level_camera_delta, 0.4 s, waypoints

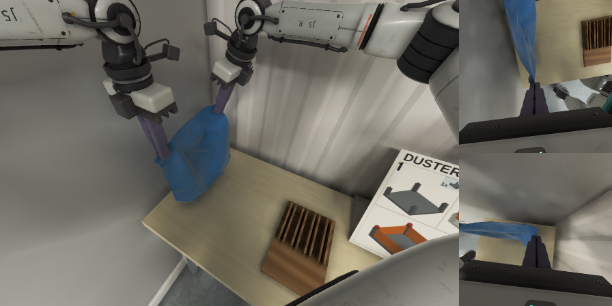R -32 301 506, -31 93 20, 54 0 84, 2. L -157 302 315, 2 100 2, 84 -1 -54, 2. Base. Head -22 44. Camera 587, 0 70 72, 100 0 0

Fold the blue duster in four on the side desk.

R525538485499500499498 L525538483500500500498 B500500500 E499500
